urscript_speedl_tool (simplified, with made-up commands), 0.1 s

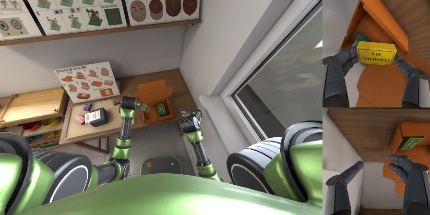R 183 672 373, -15 71 69, -95 8 -30, 55, tips 0 -37 145, 12 35 146, -12 35 147. L -127 715 413, 47 86 22, -75 25 62, 69, tips 0 43 145, 12 -43 147, -12 -43 147. Base. Head -2 60. Camera 1665, 0 87 50, 100 0 0

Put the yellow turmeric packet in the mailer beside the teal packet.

right: speedl(in_tool([0.000, 0.000, 0.000, 0.00, 0.00, 0.00]), a=5)
right: rq_move(145)
right: set_thumb([0.000, 0.000, 0.000])
right: set_index([0.000, 0.000, 0.000])
right: set_middle([0.000, 0.000, 0.000])
left: speedl(in_tool([-0.142, -0.059, 0.102, 0.01, 0.95, 1.72]), a=5)
left: rq_move(146)
left: set_thumb([0.000, 0.000, 0.000])
left: set_index([0.000, 0.000, 0.000])
left: set_middle([0.000, 0.000, 0.000])
set_base([0.000, 0.000, 0.00])
set_head([0.00, 0.00])
